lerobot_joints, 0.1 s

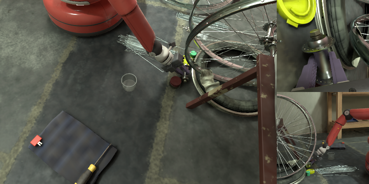R joints -45 85 23 74 134 21 -95, 338 652 38, -1 79 -62, -6 62 79, 24. Torso joints 24. Camera 952 533 911, -45 -9 -89, -24 97 3
{"j1.pos": -44.6, "j2.pos": 84.9, "j3.pos": 23.4, "j4.pos": 74.1, "j5.pos": 133.6, "j6.pos": 20.8, "j7.pos": -95.2, "grip.pos": 22, "t1.pos": 23.7}

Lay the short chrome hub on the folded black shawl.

{"j1.pos": -44.6, "j2.pos": 78.5, "j3.pos": 20.5, "j4.pos": 83.6, "j5.pos": 138.6, "j6.pos": 25.1, "j7.pos": -97.4, "grip.pos": 0, "t1.pos": 23.9}
